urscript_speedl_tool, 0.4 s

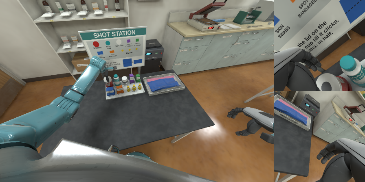R 435 406 139, 0 100 0, 23 0 97, 62, tips 15 8 124, 21 86 125, 4 85 125. L -238 495 544, 0 100 1, 35 1 -94, 76, tips 16 1 124, 21 -90 125, 4 -91 126. Base. Camera 609, 0 78 63, 100 0 0

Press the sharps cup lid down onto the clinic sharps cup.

speedl(in_tool([0.000, 0.000, 0.000, 0.00, 0.00, 0.00]), a=5) # right
rq_move(88) # right
set_thumb([0.000, 0.000, 0.000]) # right
set_index([0.000, 0.000, 0.000]) # right
set_middle([0.000, 0.000, 0.000]) # right
speedl(in_tool([-0.002, 0.000, 0.020, 0.00, -0.01, 0.00]), a=5) # left
rq_move(53) # left
set_thumb([-0.004, -0.005, -0.001]) # left
set_index([0.000, 0.000, 0.000]) # left
set_middle([0.000, 0.000, 0.000]) # left
set_base([0.000, 0.000, 0.000])
